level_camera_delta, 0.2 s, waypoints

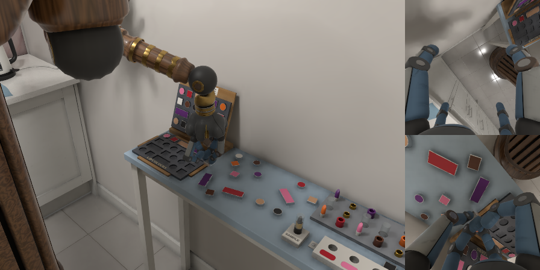R 23 655 942, 8 99 7, -71 0 70, 7, tips 0 -9 179, 34 0 132, 0 18 178, 17 0 149. L -385 381 1322, 0 100 0, 89 0 -46, 195, tips 0 110 179, 110 0 179, 0 -110 179, -110 0 179. Base. Camera 709, 0 52 86, 100 0 0

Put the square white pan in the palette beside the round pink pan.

R461500538501499500493t500505497i500500500m500493497r500500500 L500500500500500500500 B500500500
